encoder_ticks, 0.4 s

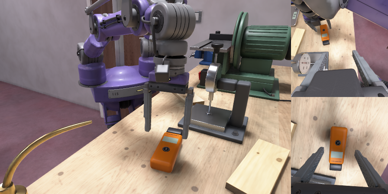R joints -7 61 78 -5 82 -130, 707 -101 73, 6 -6 -100, -68 -74 0, 80. L joints -11 0 88 24 59 -46, 501 -8 257, 37 -44 -82, -76 -65 0, 66. Torso joints 322. Camera 1059 -289 328, -86 33 -39, 37 93 -2
1965,2738,2934,1996,2982,574,80,1922,2053,3055,2316,2718,1520,66,322

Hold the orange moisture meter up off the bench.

1961,2774,2911,1996,2981,577,80,1919,2051,3056,2319,2718,1520,66,322
